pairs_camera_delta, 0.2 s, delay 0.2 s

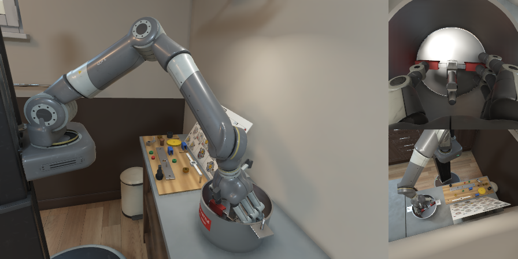R 126 261 664, 17 83 54, 65 32 -69, 110, tips 0 -69 175, 30 65 178, 0 64 176, -30 65 178. Camera 525, 9 -93 -36

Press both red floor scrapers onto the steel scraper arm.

position x=-3 y=+12 z=+6 rotation rx=-0.2 ry=-0.5 rz=+0.9 grip=-2 thumb thumb_x=+0 thumb_y=+4 thumb_z=+2 index index_x=+0 index_y=+0 index_z=+0 middle middle_x=+0 middle_y=+2 middle_z=+3 ring ring_x=+0 ring_y=+0 ring_z=+0
